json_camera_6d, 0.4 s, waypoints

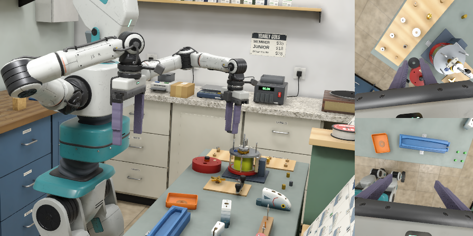R -140 48 1409, -5 97 23, -33 20 -92, 128. L 220 46 2028, -6 97 24, 51 23 -83, 35. Base. Camera 654, 5 -97 -23
{"right": {"position": [-0.140, 0.048, 1.409], "rotation": [0.943, 0.124, -0.307, -0.327, 0.200, -0.924], "gripper": 0.128}, "left": {"position": [0.220, 0.046, 2.028], "rotation": [0.857, -0.071, 0.511, 0.513, 0.233, -0.826], "gripper": 0.035}, "base": [0.000, 0.000, 0.000]}

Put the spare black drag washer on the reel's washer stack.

{"right": {"position": [-0.140, 0.048, 1.409], "rotation": [0.943, 0.124, -0.307, -0.327, 0.201, -0.923], "gripper": 0.128}, "left": {"position": [0.242, 0.030, 1.931], "rotation": [0.522, -0.172, 0.835, 0.851, 0.166, -0.498], "gripper": 0.031}, "base": [0.000, 0.000, 0.000]}
